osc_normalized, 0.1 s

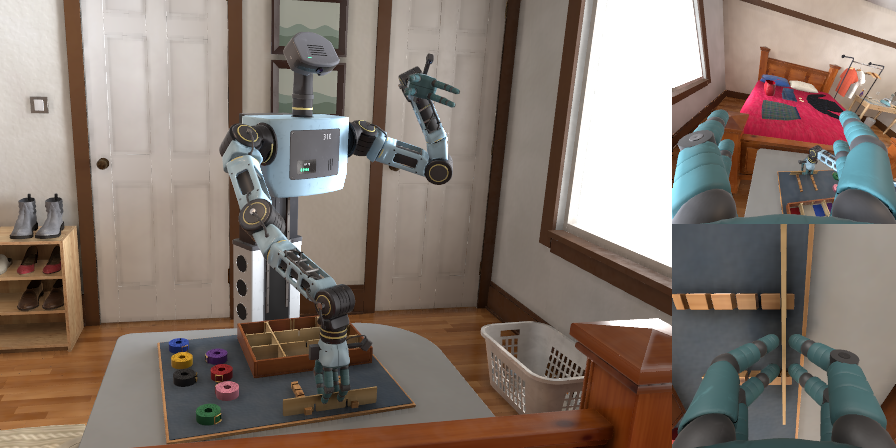R 562 -334 48, 0 -1 -100, 91 -42 1, 9, tips 19 -12 131, 19 13 131, -19 12 131, -19 -13 131. L 407 157 711, 80 -59 -13, -56 -80 21, 112, tips 19 66 131, 19 -66 131, -19 -66 131, -19 66 131. Base. Camera 1416 -1171 739, -69 68 -24, 69 72 4

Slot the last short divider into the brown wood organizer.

[0.000, 0.000, 0.000, 0.000, 0.000, 0.000, 0.93, 0.000, 0.025, 0.000, 0.000, -0.020, 0.001, 0.000, -0.020, 0.001, 0.000, 0.032, 0.000, 0.000, 0.000, 0.000, 0.000, 0.000, 0.000, -1.00, 0.000, 0.000, 0.000, 0.000, 0.000, 0.000, 0.000, 0.000, 0.000, 0.000, 0.000, 0.000, 0.000, 0.000, 0.000]
